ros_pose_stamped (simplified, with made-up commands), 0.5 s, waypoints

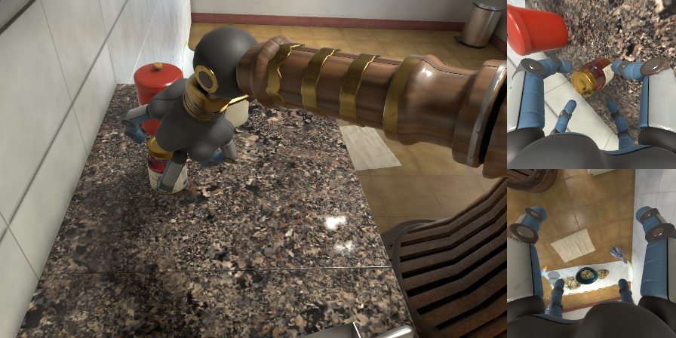R 531 -451 265, 10 0 -100, 71 -70 7, 195, tips 0 -110 179, 109 0 179, 0 109 179, -109 0 179. L 838 340 110, 43 -37 -83, -90 -16 -39, 105, tips 0 62 178, 62 0 179, 0 -62 179, -62 0 179. Camera 628 849 554, 9 -74 -67, -98 -18 6
right_pose: {position: {x: 0.5305, y: -0.4514, z: 0.2648}, orientation: {x: 0.922, y: 0.385, z: 0.046, w: 0.020}}
right_gripper: {position: 0.1954}
right_thumb: {thumb_x: 0.0000, thumb_y: -0.1096, thumb_z: 0.1789}
right_index: {index_x: 0.1094, index_y: 0.0000, index_z: 0.1790}
right_middle: {middle_x: 0.0000, middle_y: 0.1094, middle_z: 0.1790}
right_ring: {ring_x: -0.1094, ring_y: 0.0000, ring_z: 0.1790}
left_pose: {position: {x: 0.8384, y: 0.3398, z: 0.1102}, orientation: {x: -0.703, y: 0.647, z: -0.294, w: 0.010}}
left_gripper: {position: 0.1047}
left_thumb: {thumb_x: 0.0000, thumb_y: 0.0620, thumb_z: 0.1784}
left_index: {index_x: 0.0616, index_y: 0.0000, index_z: 0.1787}
left_middle: {middle_x: -0.0001, middle_y: -0.0622, middle_z: 0.1786}
left_ring: {ring_x: -0.0615, ring_y: 0.0002, ring_z: 0.1787}

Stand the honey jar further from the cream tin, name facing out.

right_pose: {position: {x: 0.5307, y: -0.4511, z: 0.2648}, orientation: {x: 0.922, y: 0.385, z: 0.046, w: 0.019}}
left_pose: {position: {x: 0.8569, y: 0.3237, z: 0.0500}, orientation: {x: -0.704, y: 0.646, z: -0.294, w: 0.012}}
left_gripper: {position: 0.0871}
left_thumb: {thumb_x: 0.0000, thumb_y: 0.0553, thumb_z: 0.1786}
left_index: {index_x: 0.0550, index_y: 0.0000, index_z: 0.1788}
left_middle: {middle_x: -0.0001, middle_y: -0.0559, middle_z: 0.1787}
left_ring: {ring_x: -0.0549, ring_y: 0.0002, ring_z: 0.1788}
